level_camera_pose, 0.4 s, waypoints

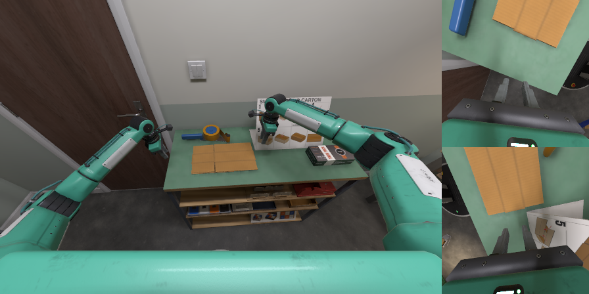R 222 555 549, -6 100 -5, -1 5 100, 29. L -291 601 489, 17 98 8, 28 3 -96, 30. Base. Head 0 48. Camera 691, 0 75 67, 100 0 0
R556639387494600495499505600029 L427650372517598508528503404030 B500500500 E500500

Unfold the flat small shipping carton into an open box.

L447642379501600499509499400030
